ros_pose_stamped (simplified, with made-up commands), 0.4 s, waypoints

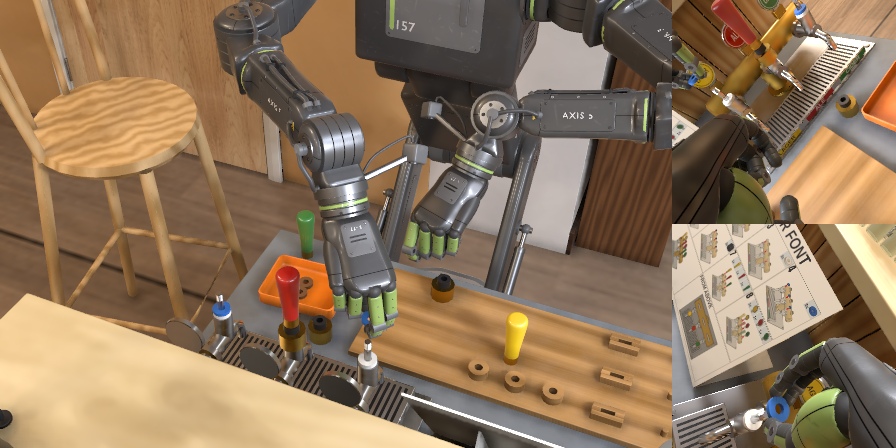R 619 113 223, -1 -1 -100, 74 68 -1, 18, tips 15 30 124, 24 63 126, 7 63 126, -10 42 58, -22 41 53. L 407 121 154, -1 -1 -100, -94 34 0, 17, tips 17 -24 106, 17 -70 107, 6 -44 74, -10 -40 66, -21 -39 60. Base. Camera 1284 385 985, -69 -33 -65, -42 91 -2
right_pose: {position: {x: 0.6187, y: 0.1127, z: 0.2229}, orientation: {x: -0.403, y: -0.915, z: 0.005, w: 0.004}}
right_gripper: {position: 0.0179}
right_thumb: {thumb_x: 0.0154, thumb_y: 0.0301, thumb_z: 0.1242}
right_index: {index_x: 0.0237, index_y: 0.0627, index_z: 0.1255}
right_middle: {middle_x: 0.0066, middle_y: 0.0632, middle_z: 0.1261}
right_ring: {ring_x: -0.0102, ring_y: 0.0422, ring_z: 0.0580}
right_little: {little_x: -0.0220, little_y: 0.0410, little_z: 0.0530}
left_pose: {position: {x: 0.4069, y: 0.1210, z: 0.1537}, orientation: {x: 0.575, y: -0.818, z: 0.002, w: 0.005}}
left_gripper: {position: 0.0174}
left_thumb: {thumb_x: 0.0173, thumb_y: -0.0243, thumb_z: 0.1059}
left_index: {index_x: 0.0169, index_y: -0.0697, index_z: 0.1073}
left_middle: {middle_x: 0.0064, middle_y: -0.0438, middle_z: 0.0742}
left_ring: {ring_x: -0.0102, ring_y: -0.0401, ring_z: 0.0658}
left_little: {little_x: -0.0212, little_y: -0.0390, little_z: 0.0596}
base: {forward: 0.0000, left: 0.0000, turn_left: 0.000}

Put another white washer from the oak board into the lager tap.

right_pose: {position: {x: 0.6255, y: 0.1124, z: 0.2215}, orientation: {x: -0.403, y: -0.915, z: 0.001, w: 0.000}}
right_gripper: {position: 0.0031}
right_thumb: {thumb_x: 0.0154, thumb_y: 0.0355, thumb_z: 0.1227}
right_index: {index_x: 0.0232, index_y: 0.0598, index_z: 0.1244}
right_middle: {middle_x: 0.0058, middle_y: 0.0599, middle_z: 0.1248}
right_ring: {ring_x: -0.0102, ring_y: 0.0423, ring_z: 0.0580}
right_little: {little_x: -0.0217, little_y: 0.0414, little_z: 0.0527}
left_pose: {position: {x: 0.4067, y: 0.1206, z: 0.1537}, orientation: {x: 0.574, y: -0.818, z: 0.001, w: 0.005}}
left_gripper: {position: 0.0177}
left_thumb: {thumb_x: 0.0173, thumb_y: -0.0242, thumb_z: 0.1059}
left_index: {index_x: 0.0166, index_y: -0.0697, index_z: 0.1072}
left_middle: {middle_x: 0.0064, middle_y: -0.0440, middle_z: 0.0741}
left_ring: {ring_x: -0.0103, ring_y: -0.0401, ring_z: 0.0657}
left_little: {little_x: -0.0213, little_y: -0.0396, little_z: 0.0591}
